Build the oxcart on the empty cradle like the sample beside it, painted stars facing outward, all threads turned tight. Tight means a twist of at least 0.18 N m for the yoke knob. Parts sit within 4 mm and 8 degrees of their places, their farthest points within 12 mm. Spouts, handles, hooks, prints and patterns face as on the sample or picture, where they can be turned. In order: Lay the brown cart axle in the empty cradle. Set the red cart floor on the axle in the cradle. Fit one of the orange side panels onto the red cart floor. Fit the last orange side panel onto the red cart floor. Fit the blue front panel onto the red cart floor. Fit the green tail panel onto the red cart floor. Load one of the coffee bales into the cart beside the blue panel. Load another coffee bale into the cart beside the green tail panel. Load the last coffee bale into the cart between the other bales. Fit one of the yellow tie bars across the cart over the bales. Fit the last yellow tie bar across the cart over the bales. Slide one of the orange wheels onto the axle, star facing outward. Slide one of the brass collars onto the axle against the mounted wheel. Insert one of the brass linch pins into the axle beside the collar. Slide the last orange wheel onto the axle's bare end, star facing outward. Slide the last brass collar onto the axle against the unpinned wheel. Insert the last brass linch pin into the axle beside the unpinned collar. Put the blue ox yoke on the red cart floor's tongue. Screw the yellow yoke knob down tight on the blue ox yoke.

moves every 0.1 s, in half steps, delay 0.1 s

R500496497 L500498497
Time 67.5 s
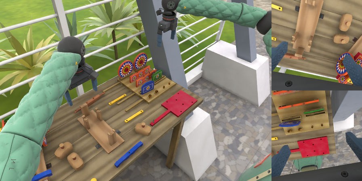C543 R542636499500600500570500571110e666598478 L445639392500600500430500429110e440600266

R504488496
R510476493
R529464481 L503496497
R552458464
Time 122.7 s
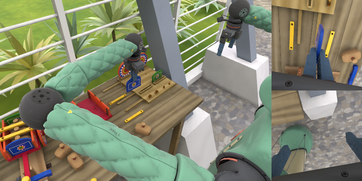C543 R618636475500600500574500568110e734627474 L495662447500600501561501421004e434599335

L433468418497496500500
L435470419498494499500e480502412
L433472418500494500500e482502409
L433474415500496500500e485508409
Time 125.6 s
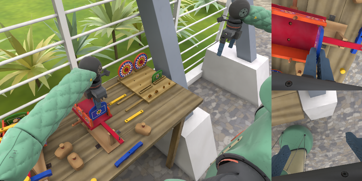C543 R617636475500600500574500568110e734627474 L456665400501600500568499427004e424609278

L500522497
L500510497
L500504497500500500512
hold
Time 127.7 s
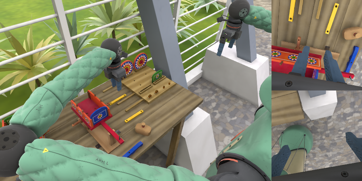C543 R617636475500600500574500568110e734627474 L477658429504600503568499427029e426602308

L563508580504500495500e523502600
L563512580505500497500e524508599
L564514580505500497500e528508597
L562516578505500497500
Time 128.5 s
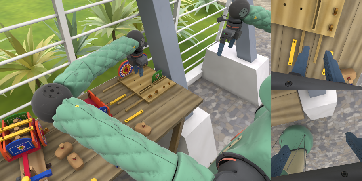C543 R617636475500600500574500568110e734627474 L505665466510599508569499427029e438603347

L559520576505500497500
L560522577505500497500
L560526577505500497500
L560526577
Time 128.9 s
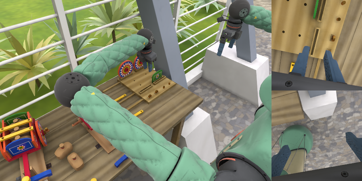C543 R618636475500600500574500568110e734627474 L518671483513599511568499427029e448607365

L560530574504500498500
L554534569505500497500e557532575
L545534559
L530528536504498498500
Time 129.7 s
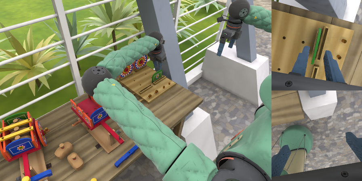C543 R617636475500600500574500568110e734626474 L534683504515598514569500428029e463616386

hold
hold
L500504497
L498512496
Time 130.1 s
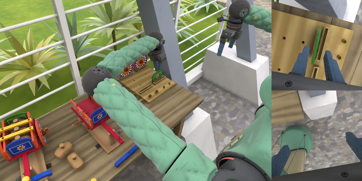C543 R618636475500600500574500568110e734626474 L535683504515598514569500428029e463616387

L498522496500502500500
L500530497
L501534498
L500530497
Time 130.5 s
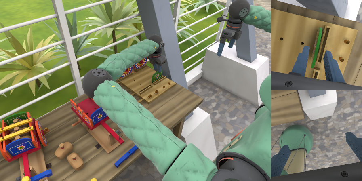C543 R617636475500600500574500568110e734626474 L534689504515598514568500427029e463619387

L500524497
L500516497
L500508497
hold
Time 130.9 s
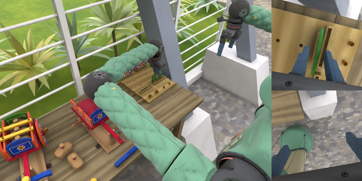C543 R618636475500600500574500568110e734626474 L534694504515598514568500427029e463622387

hold
L500496497500500500471
hold
hold
hold
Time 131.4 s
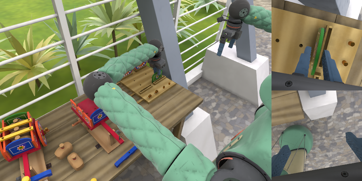C543 R618636475500600500574500568110e734626474 L534695504515598514568500427012e463622388

hold
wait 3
L500490497
L500482497
L500468497
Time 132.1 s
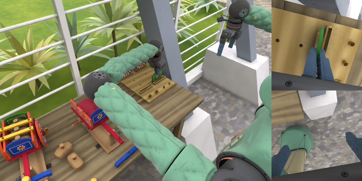C543 R617636475500600500574500568110e734626474 L534694504515598514568500427004e463622388

L497454495
L481440482
L461434469
L440434457
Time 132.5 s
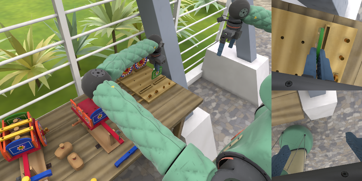C543 R618636475500600500574500568110e734626474 L533686503515598514568500427004e462618385

L429446448e459482450
L423454443e457480443
L421458441
L421464441
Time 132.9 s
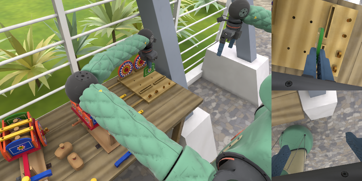C543 R617636475500600500574500568110e734626474 L518673493515598515568500427004e451611372

L420466443
L418468442
L415468439
L417472440e468498439
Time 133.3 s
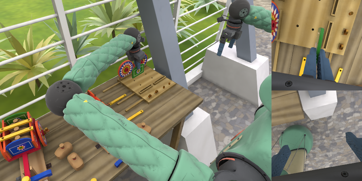C543 R618636475500600500574500568110e734627474 L500666480515598514568500427004e441609356

L415472439e469498435
L418474439e472502437
L417476440e473506438
L417478440e477506441
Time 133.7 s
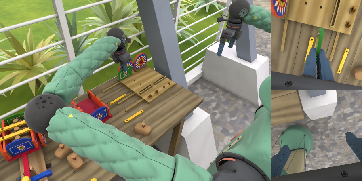C543 R617636475500600500574500568110e734627474 L481661467515598514568500427004e433608339

L417478438e479506441
L418480439e481510439
L417482440e484508445
L414482438
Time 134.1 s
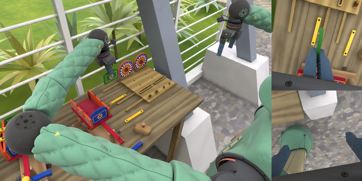C543 R617636475500600500574500568110e734627474 L463657454515598514568500427004e428608323

L418484439
L415488439
L415490439e492508451
L418496442
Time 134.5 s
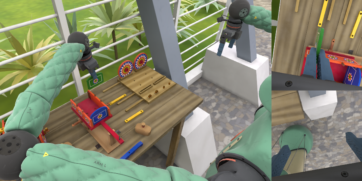C543 R617636475500600500574500568110e734627474 L444654441515598514568500427004e424610308

L429500448
L449508462
L472512477
L489508488
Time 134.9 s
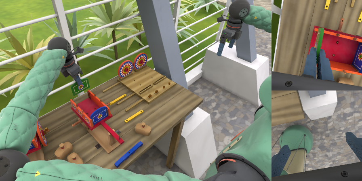C543 R617636475500600500574500568110e735627473 L429654431515598514568500427004e423612297

hold
hold
hold
L500510497
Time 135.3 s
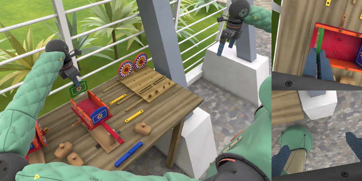C543 R618636475500600500574500568110e735627473 L427656430515598514568500427004e423613296

L500522497500502500500
L500524497
L500518497
L501508496
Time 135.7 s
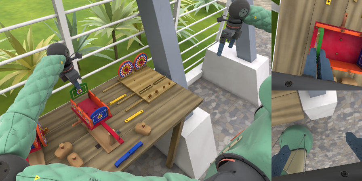C543 R617636475500600500574500568110e734627473 L427660430515598514568500426004e422615296

L501502496
hold
hold
L500512497
L500528497e499508510
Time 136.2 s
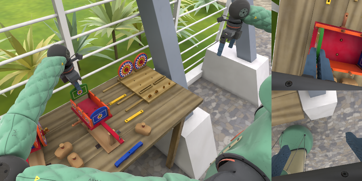C543 R618636475500600500574500568110e735627473 L427661429515598514568500426004e422616295

L500540497
L501544498
L501538498
L500522497
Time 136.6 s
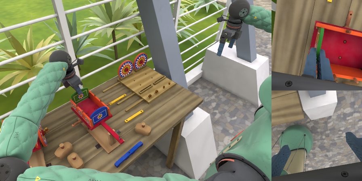C543 R617636475500600500574500568110e734627473 L428670430515598514568500426004e422618295

L500508497
L500502497500500500511
hold
hold
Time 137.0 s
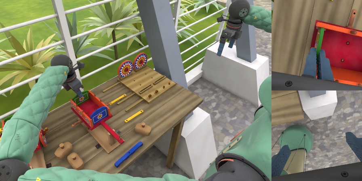C543 R617636475500600500574500568110e734627473 L427673430515598514568500426004e422620295

hold
hold
hold
hold
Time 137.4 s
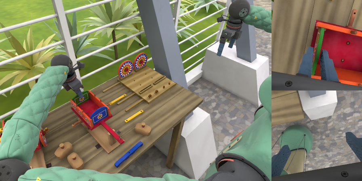C543 R617636475500600500574500568110e734627473 L427673430515598514568500426015e422620295

hold
hold
hold
L500490497
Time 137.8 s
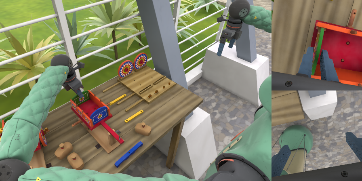C543 R617636475500600500574500568110e734627473 L427673430515598514568500426015e422620295

L500478497
L501462496
L501450493
L497452476499510502500
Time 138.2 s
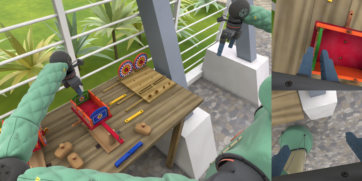C543 R617636475500600500574500568110e734627473 L428668429515598514568500426015e422618295

L489462457497522503500
L485484440496530505500e500496469
L483500430498532506528e499502460
L484508426498534506500e499510457
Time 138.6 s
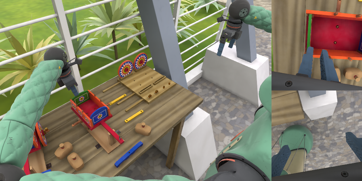C543 R617636475500600500574500568110e734627474 L425662420514599509554500416015e422616290

L483512428496536505500e499514460
L484518432498534506500e501514459
L483522430496534507500
L483522428496534507500
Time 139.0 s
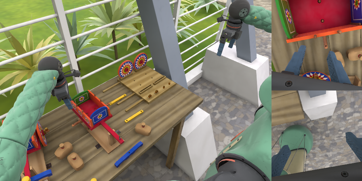C543 R617636475500600500574500568110e735627473 L421666405511599504530501405043e422618278

L483526428499536507500
L481530429499536507500
L483532433499534507500
L483536433499534507500
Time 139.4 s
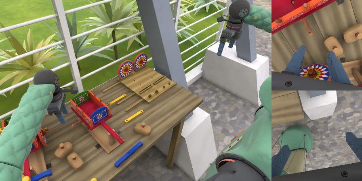C543 R617636475500600500574500568110e735627473 L417672390506600501503500400043e424622265

L483542433500534506500e511518447
L485548437500532506500e512516452
L485552443500528506500
L493544462500518503500
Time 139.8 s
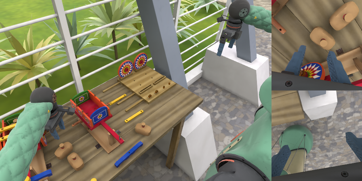C543 R617636475500600500574500568110e734627474 L414683376501600500478500402043e427626251

L497532482500508503500
L500516494
L501502498500500500500
hold
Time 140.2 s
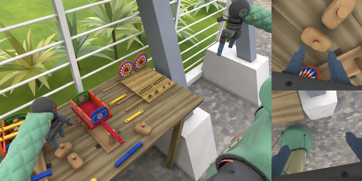C543 R617636475500600500574500568110e734627474 L413689372500600500472500404043e428629246

L501496498
hold
L500506497
L500516500
L500528500500498500500
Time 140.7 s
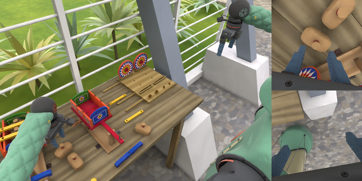C543 R617636475500600500574500568110e734627474 L413690372500600500472500404043e428630246

R501498498 L501538498
L501540498
L501536498
L501522498
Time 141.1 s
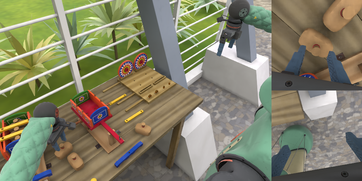C543 R617636475500600500574500568110e734627474 L413698372500600500473500404043e428632247

L501506498
hold
L501498498500500500460
L501498498500500500460
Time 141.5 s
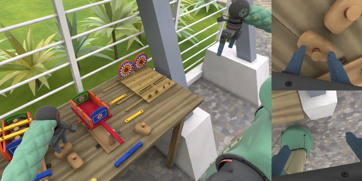C543 R617636475500600500574500568110e734627474 L413701372500600500473500404043e427633247

L501498498500500500460
L501498498500500500465
hold
hold
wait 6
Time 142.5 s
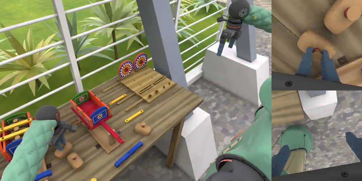C543 R617636475500600500574500568110e734627474 L413701372500600500473500404018e427633247

hold
hold
L503498497
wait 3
L501486498
L501470498e498486509
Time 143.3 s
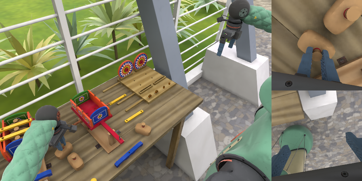C543 R617636475500600500574500568110e734627474 L413701372500600500473500404018e427633247

L504440501
L508416506
L514402512500502500500
L523398517500504500500
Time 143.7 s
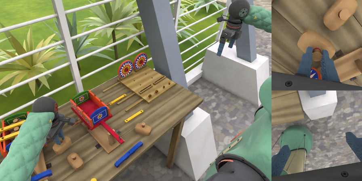C543 R617636475500600500574500568110e734627474 L414687373500600500473500404018e428629247

L532402527500506500500e492466535
L541406535500506500500e490464546
L549412541500506500500e489466553
L554424545500508500500e489466559
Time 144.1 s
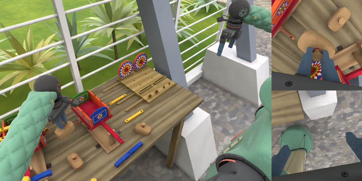C543 R617636475500600500574500568110e734627473 L421667380500600500469500405018e426623253

L560430550500510500500e490464565
L566438555500510500500e491464573
L570450559500512500500
L572460561500512500500
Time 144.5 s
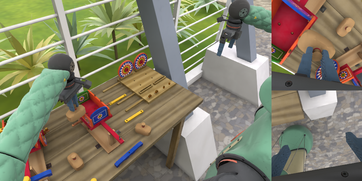C543 R617636475500600500574500568110e734627474 L435652392500600500462500408018e425615265

L572476558501510498500
L564494551501510498500e496486570
L541510532
L520518514
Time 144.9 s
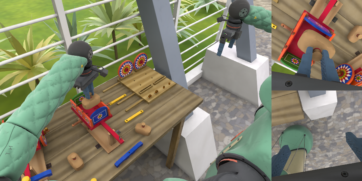C543 R618636475500600500574500568110e734627473 L449649404500600500455500411018e424610280

L504514501501502498500
hold
hold
hold
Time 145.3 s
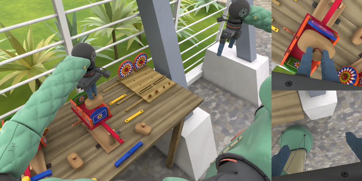C543 R617636475500600500574500568110e734627474 L451652405501600500454500411018e423611283

L500506497500498503500
L497518497
L497538497
L498554496
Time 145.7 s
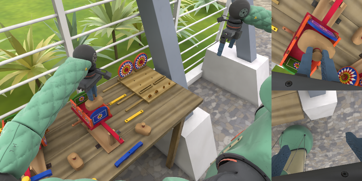C543 R618636475500600500574500568110e735627473 L450655406499600500455500411018e423611283

L500562497e496522505
L500558497
L501550498
L501540498
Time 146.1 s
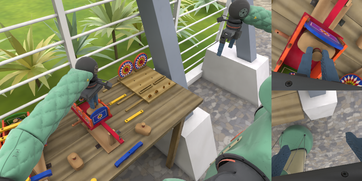C543 R617636475500600500574500568110e734627474 L450669406500600500455500411018e422616282

L500528497
L500518497
L501508496
hold
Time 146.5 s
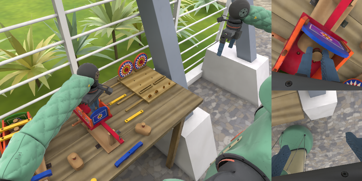C543 R618636475500600500574500568110e734627473 L450675406500600500455500411018e422620282

hold
L500500497
L500500497500500500512
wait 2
L500500497
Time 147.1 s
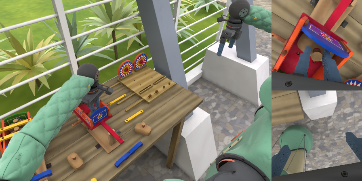C543 R618636475500600500574500568110e734627474 L450675406500600500455500411030e422620282

hold
hold
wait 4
L498484496
L498466496
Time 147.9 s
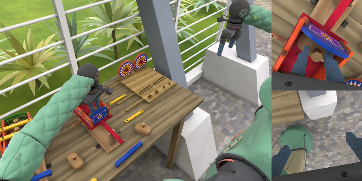C543 R618636475500600500574500568110e734627474 L450675406499600500455500411030e422620282

L500444497
L500432494e503474505
L492444478500490500500e503480487
L484468457500478500500e504490467
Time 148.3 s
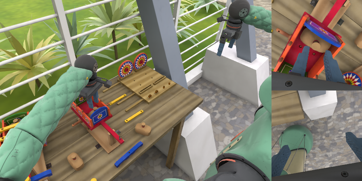C543 R618636475500600500574500568110e734627473 L450663405499600500456500410030e422616282

L475490442501470498500
L472504434501464498514
L472516431500462500500
L473522433500464500500
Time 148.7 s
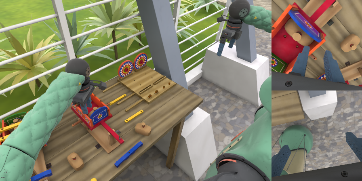C543 R617636475500600500574500568110e734627474 L444662392500600501478501402032e424616270

L473526433498464499500
L473528436498464499500
L472532434500464500500e515516439
L472536434500464500500
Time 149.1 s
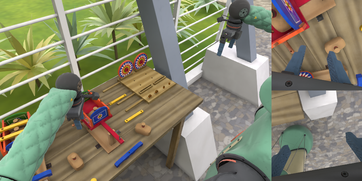C543 R618636475500600500574500568110e734627473 L438668378500600500506500400044e426621255

L475540434500464500500
L473548436500464500500
L477556441500468500500
L480560449500472500500
